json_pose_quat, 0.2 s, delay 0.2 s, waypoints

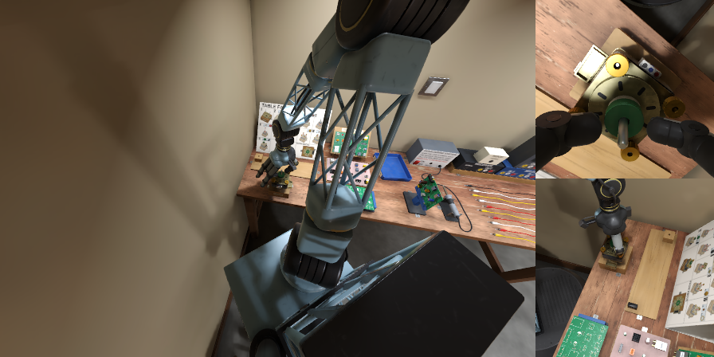R 466 -167 133, 0 0 -100, 11 99 0, 37, tips 0 -31 158, 30 113 166, 0 29 161, -30 112 167. Base. Camera 6 167 835, 53 -29 -80, -49 -87 0
{"arm": {"position": [0.466, -0.167, 0.133], "rotation": [0.001, 0.053, 0.999, 0.000], "gripper": 0.037, "thumb": [0.000, -0.031, 0.158], "index": [0.030, 0.113, 0.166], "middle": [0.000, 0.029, 0.161], "ring": [-0.030, 0.112, 0.167]}, "base": [0.000, 0.000, 0.000]}

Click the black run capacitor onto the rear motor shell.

{"arm": {"position": [0.465, -0.180, 0.201], "rotation": [-0.001, 0.053, 0.999, 0.002], "thumb": [0.000, -0.032, 0.158], "index": [0.030, 0.124, 0.158], "middle": [0.000, 0.029, 0.160], "ring": [-0.030, 0.125, 0.156]}}
